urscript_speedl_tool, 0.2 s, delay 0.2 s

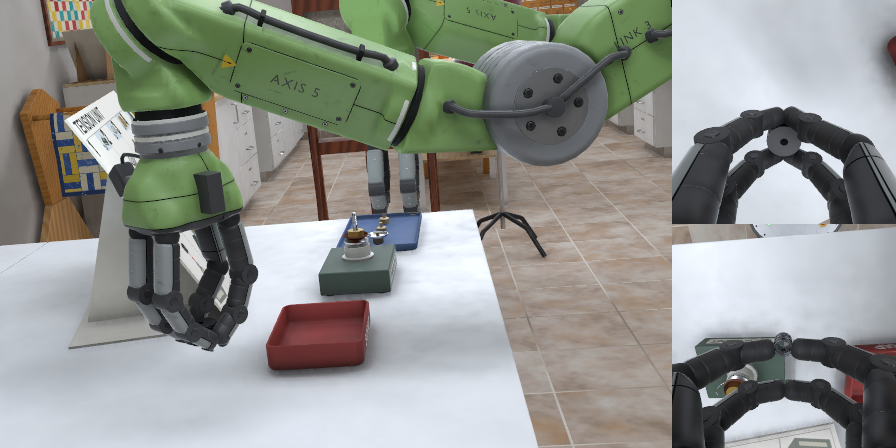R 51 248 1047, 0 100 1, -13 1 -99, 10, tips 18 -13 130, 18 13 130, -18 6 130, -18 -6 130. L -138 245 689, 0 100 0, 71 0 71, 0, tips 19 6 146, 18 -7 146, -18 -6 146, -18 6 146. Base. Camera 1262, -2 24 97, 99 10 0

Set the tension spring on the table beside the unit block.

speedl(in_tool([0.022, 0.014, 0.153, 0.00, 0.00, 0.00]), a=5) # right
rq_move(255) # right
set_thumb([0.000, 0.000, 0.000]) # right
set_index([0.000, 0.000, 0.000]) # right
set_middle([0.000, 0.000, 0.000]) # right
set_ring([0.000, 0.000, 0.000]) # right
speedl(in_tool([0.001, -0.001, 0.001, 0.00, 0.00, 0.00]), a=5) # left
rq_move(254) # left
set_thumb([0.000, 0.000, 0.000]) # left
set_index([0.000, 0.000, 0.000]) # left
set_middle([0.000, 0.000, 0.000]) # left
set_ring([0.000, 0.000, 0.000]) # left
set_base([0.000, 0.000, 0.00])
